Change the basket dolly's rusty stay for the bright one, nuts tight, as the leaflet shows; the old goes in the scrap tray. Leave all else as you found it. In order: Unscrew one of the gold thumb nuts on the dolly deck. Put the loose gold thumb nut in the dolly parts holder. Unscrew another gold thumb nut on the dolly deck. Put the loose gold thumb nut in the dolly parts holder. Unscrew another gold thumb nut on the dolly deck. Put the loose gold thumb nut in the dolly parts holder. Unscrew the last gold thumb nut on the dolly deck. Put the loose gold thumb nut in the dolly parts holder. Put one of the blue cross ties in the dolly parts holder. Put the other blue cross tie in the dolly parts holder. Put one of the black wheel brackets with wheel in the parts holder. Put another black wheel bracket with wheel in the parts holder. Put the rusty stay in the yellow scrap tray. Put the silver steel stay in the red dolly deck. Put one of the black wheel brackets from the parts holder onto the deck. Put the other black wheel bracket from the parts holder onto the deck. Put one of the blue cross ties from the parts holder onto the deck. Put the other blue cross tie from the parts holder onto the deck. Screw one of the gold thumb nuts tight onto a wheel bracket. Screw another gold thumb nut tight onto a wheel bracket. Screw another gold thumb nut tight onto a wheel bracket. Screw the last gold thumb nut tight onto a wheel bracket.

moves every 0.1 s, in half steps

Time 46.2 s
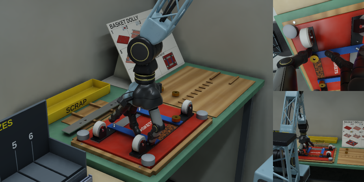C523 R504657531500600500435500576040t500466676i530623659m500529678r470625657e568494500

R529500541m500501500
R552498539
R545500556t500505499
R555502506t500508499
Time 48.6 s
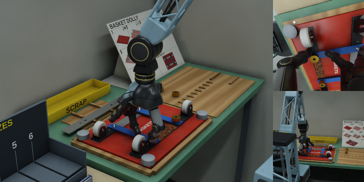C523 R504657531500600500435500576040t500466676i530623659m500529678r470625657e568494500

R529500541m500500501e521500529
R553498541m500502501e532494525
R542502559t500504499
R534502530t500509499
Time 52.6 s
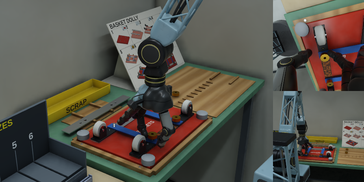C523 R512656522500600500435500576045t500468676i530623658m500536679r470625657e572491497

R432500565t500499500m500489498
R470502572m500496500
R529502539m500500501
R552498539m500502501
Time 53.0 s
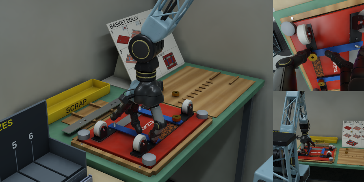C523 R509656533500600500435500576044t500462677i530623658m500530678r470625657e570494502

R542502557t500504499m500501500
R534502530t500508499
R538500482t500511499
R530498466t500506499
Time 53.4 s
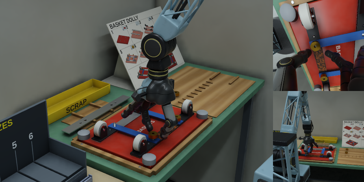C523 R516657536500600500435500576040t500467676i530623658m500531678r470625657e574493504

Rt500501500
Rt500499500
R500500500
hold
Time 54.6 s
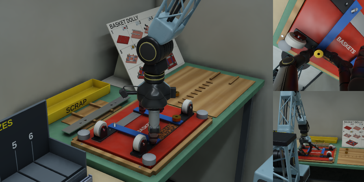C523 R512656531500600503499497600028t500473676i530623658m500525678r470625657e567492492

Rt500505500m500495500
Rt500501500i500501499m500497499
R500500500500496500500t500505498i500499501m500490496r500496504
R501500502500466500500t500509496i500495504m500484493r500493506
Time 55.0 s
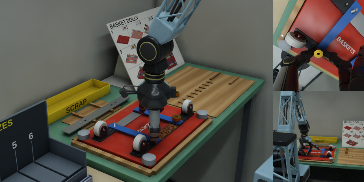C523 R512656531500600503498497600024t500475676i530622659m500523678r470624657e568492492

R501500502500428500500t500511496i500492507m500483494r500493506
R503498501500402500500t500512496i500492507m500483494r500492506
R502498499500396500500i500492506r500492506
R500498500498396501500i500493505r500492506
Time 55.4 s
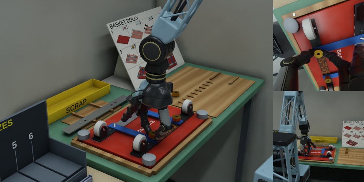C523 R512656531498600503434496575022t500476676i530611668m500522677r470613666e572491498

R501500502498396501500r500492505
R501498502498398501500i500499500r500492505e534504549
R500492500500400500500r500492505
R501488502500406500500r500492505
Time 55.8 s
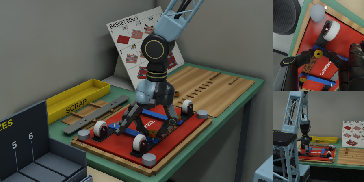C523 R512655531496600501402496520022t500476676i530604673m500522677r470605671e579492507

R500490500500436500500
hold
hold
hold
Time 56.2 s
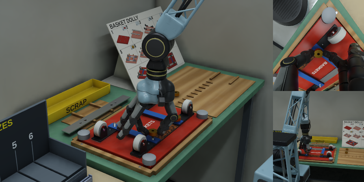C523 R512654531496600500400496491022t500476676i530602674m500522677r470599675e581492510

R503472503498506501500
R508446510500514500500
R523432536500542500500
R539442567500568500500
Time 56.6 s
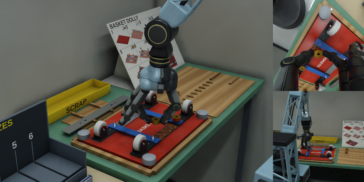C523 R515644536496600501401496511022t500476675i530602674m500522677r470599675e587488505

R552466594498584501500
R563486605500586500500
R565498613501586502500
R563500613503584501500
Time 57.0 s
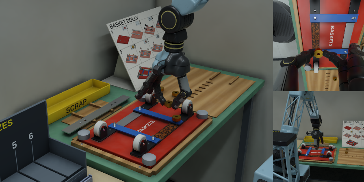C523 R528641558496600502425495567022t500476675i530602674m500522677r470599675e591487505

R565500613502584499500
R563500611502584499500
R565500611504584499500e497516533
R565502611504584499500e494518536
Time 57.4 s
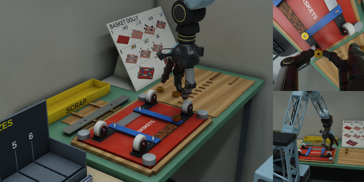C523 R541641581498600505477495597022t500476675i530602674m500522677r470599675e591489511

R565506613504584499500
R561516608504584499500
R552546594504584499500
R539576573504580499500
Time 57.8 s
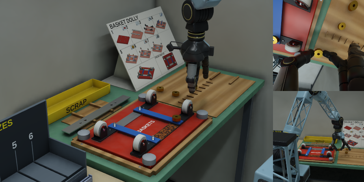C523 R553647602502600505537494593022t500476675i530602674m500522677r470599675e587496521

R524592544504558499500
R512584521504532499500
R504564505502512499500
R500544500t500508497i500505497m500487496
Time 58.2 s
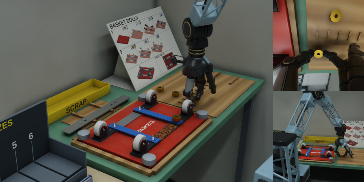C523 R555663607504600505556494583022t500476675i530602674m500522677r470599675e579506531

R498524501t500503499i500502499m500496499
R499510498t500499500i500500501m500501500
Ri500499501
Rt500498500
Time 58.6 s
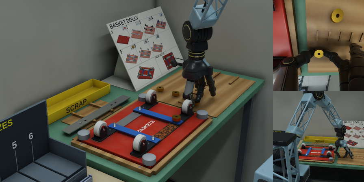C523 R555665607504600505556494583025t500476675i530602674m500525678r470599675e578507532

Ri500498501m500499499
Rt500495501i500504498m500502500r500505497
Rt500490501i500511493m500506499r500511493
Rt500488501i500517489m500507499r500517489
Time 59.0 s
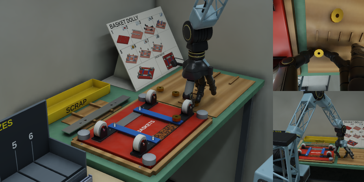C523 R555665607504600505556493583032t500473675i530609670m500528678r470606671e578507532

Rt500488501i500514490m500505500r500515490
R499496496t500489502i500510492m500502501r500513490
R499472496t500491502r500508493
R497444492500492500500t500496501i500506495r500505496
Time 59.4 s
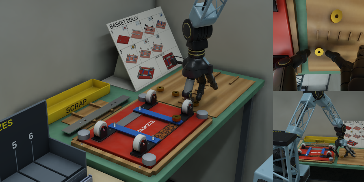C523 R555663607504600505556493583045t500463676i530620661m500532678r470619662e579506531

R491416482500462500500t500503500
R484406466498430501500t500505500r500505496
R470418440496410501500
R461442419494402500500
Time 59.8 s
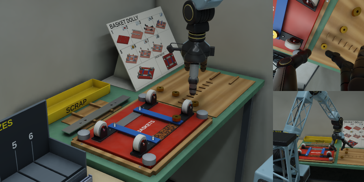C523 R551644597500600506508494599042t500466676i530623658m500531678r470623658e588495521

R451470403493398498500r500501499
R448490395493398498500r500502498
R447500392493400498500
R449506397495400498500
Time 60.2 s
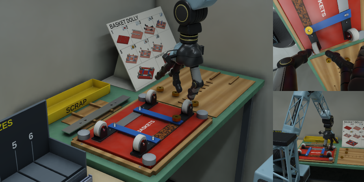C523 R540641576499600502440498580041t500467676i530623658m500531678r470623659e594490513

R452520407495400498500e507500502
R460538423495408498500r500503497
R475552454496436499500
R488550479498466501500
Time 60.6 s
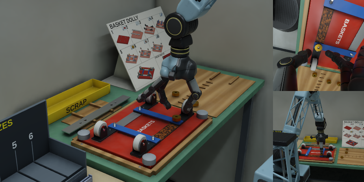C523 R534649562500600500406500535041t500467676i530623658m500531678r470622659e593491515

R498532494498488501500
hold
hold
hold
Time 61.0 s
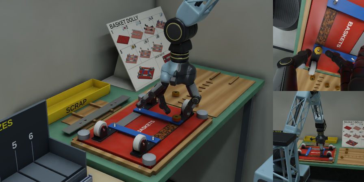C523 R534652562500600500405500533041t500467676i530623658m500531678r470622659e592492518

R490520478
R480536461
R457530475
R448510508
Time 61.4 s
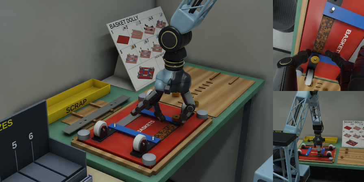C523 R527657557500600500406500533041t500467676i530623658m500531678r470622659e587494518

R482500532
R523500541
R528498560t500501499
R513500572t500505499
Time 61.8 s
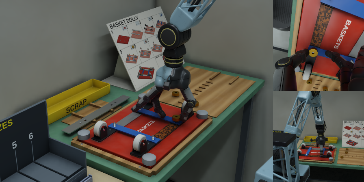C523 R530657564500600499406500534049t500459677i530623658m500531678r470622659e587497522

R546502533t500510498
R590498479t500511498
R566498451t500505499m500499500
R496500453t500501500
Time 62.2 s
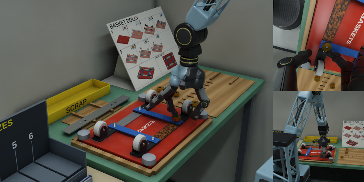C523 R540657564499600500406499534042t500468676i530623658m500534679r470622659e593494520

R473504442t500499500
R487500434m500496499
R456498471m500493499
R407502520m500489498
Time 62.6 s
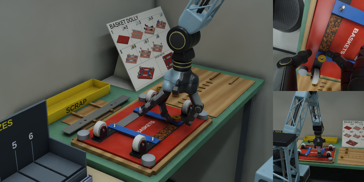C523 R532657556499600500406499533041t500467676i530623658m500532678r470622659e589493516

R436504546m500495499
R504500547m500499500
R526496561m500502501
R513500572t500505499
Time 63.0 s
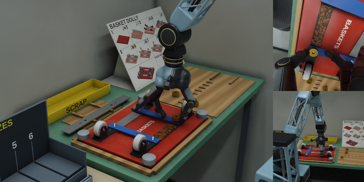C523 R530657566500600499406500534048t500458677i530623658m500530678r470622659e587497522

R545502531t500509499m500501500
R590498479t500511499e552474484
R566498451t500505499
R496500453t500501500
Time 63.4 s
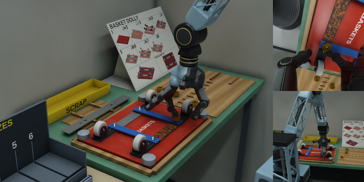C523 R541656565499600500406499533042t500468676i530623658m500534679r470622659e594494521

R473504442t500499500
R487500433
R456498473m500493499
R408500522m500490498
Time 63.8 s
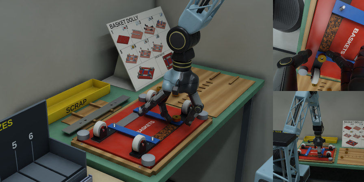C523 R535656555499600500406499533042t500468676i530623658m500534678r470622659e589493517

R436502546m500496499
R505500545m500499500
R526498561m500501501
R510500571t500506499
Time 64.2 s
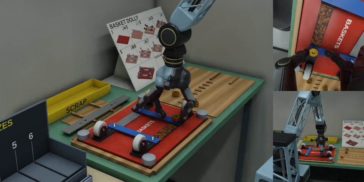C523 R530657566500600499406500534048t500459677i530623658m500530678r470622659e587496522

R543502531t500509498m500501500
R590498479t500511498
R566496451t500505499
R498500452t500500501
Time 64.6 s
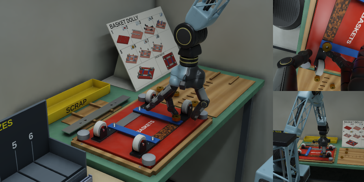C523 R540657564499600500406499534041t500469675i530623658m500534679r470622659e593494521

R473504442t500498501
R487500434m500496499
R454498472t500499500m500492499
R407502520m500489499
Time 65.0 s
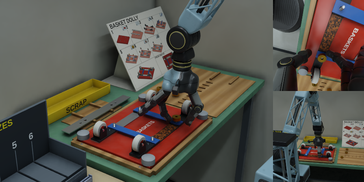C523 R532656556499600500406499533042t500467676i530623658m500532678r470622659e589493516

R436504546m500495500
R506500547m500499500
R526496561m500501500
R512500570t500506499e518516534
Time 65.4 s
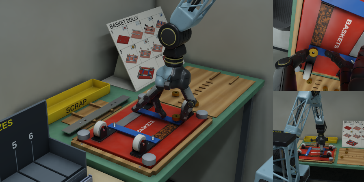C523 R530657566500600499406500534048t500459677i530623658m500530678r470622659e587496522

R542502530t500509498e534498511
R590500479t500511498m500501500e550474480
R566498451t500505499e528472471
R498500452t500501500e494486477
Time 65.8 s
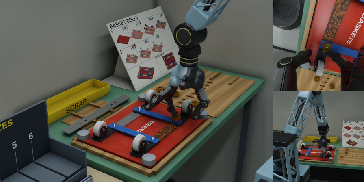C523 R541657565499600500406499533042t500468675i530623658m500534679r470622659e594494521

R473502442t500499500e482490474
R487500433m500496499
R456500471m500492499
R408502522m500489498
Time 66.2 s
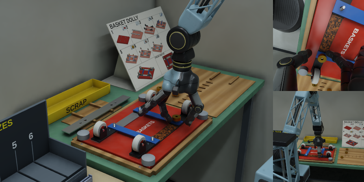C523 R535657555499600500406499533042t500468675i530623658m500533678r470622659e589493517

R436502546m500496499
R504500547m500501500
R526496561
R506500572
